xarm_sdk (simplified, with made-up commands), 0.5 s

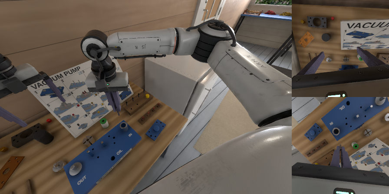R 453 -41 949, 1 -1 -100, 38 93 0, 6. L 540 221 978, 0 0 -100, 53 -85 0, 128. Base. Camera 143 -34 1310, 63 -29 -72, -42 -91 0
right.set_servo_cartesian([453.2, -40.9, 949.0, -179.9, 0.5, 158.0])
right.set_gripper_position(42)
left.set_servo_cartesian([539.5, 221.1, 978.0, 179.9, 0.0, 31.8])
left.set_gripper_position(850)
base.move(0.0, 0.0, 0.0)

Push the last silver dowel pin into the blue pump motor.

right.set_servo_cartesian([374.5, 4.9, 935.0, -179.9, 0.1, 158.0])
right.set_gripper_position(0)
left.set_servo_cartesian([539.6, 220.8, 978.1, 179.8, 0.0, 31.8])
base.move(-0.2, -0.1, 0.0)
